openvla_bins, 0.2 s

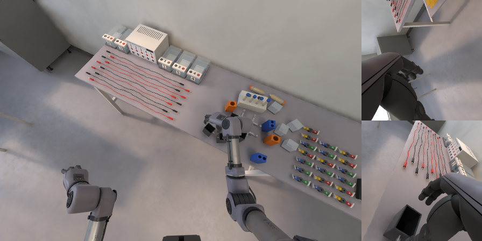R 185 34 832, 0 37 93, -72 -64 25, 72, tips 15 4 125, 24 90 125, 5 90 125, -11 40 66, -27 38 59. L -449 276 595, -68 57 46, 24 77 -59, 96, tips 15 12 123, 26 -105 124, 5 -106 125, -16 -106 122, -40 -102 103. Base. Camera 917, 0 -36 -93

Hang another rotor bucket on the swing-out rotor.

125 128 129 128 128 128 191 128 128 128 128 128 128 128 128 128 128 128 128 128 128 128 128 128 128 128 128 128 255 128 128 128 128 128 128 128 128 128 128 128 128 128 128 128 128 128 128
